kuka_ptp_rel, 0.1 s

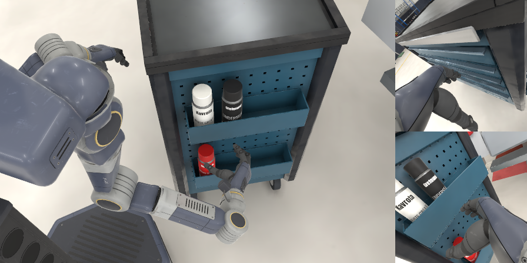R joints 12 1 71 63 72 -89 -39, 329 -376 709, 57 75 -34, 80 -60 0, 88, tips 15 -5 124, 21 98 126, 4 98 125, -12 99 122, -28 98 106. L joints -40 11 -4 113 -19 -89 31, 398 -25 868, 4 -5 -100, -99 15 -5, 96, tips 15 12 123, 21 -106 124, 4 -106 125, -13 -107 122, -28 -104 102. Torso joints 561. Camera -208 -549 1717, 50 23 -84, 34 -94 -5

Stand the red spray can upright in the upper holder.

R: PTP_REL {A1 -2.84, A2 -0.13, A3 2.60, A4 -0.02, A5 0.22, A6 0.16, A7 0.02}
R: GRIP(87.6)
L: PTP_REL {A1 0.11, A2 -0.08, A3 -0.21, A4 -0.02, A5 -0.03, A6 0.06, A7 0.14}
SET_torso({t1 -8.8})
